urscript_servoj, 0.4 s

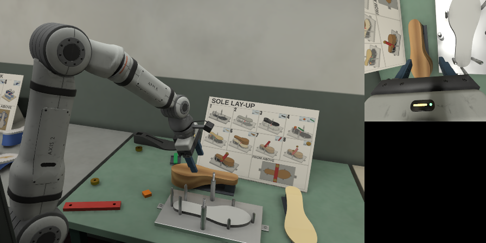R joints 45 11 117 -10 31 72, 405 -378 134, 20 -33 -92, -92 27 -29, 71. Torso joints 379. Base. Camera -472 -333 631, 93 1 -38, 2 -100 2
servoj([0.7905, 0.1870, 2.0395, -0.1832, 0.5377, 1.2495])
rq_move(91)
set_torso([0.379])
set_base([0.000, 0.000, 0.0000])

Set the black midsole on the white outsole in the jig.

servoj([0.6419, 0.2872, 1.9753, -0.0552, 0.2668, 1.3094])
set_base([0.000, 0.000, -0.0001])
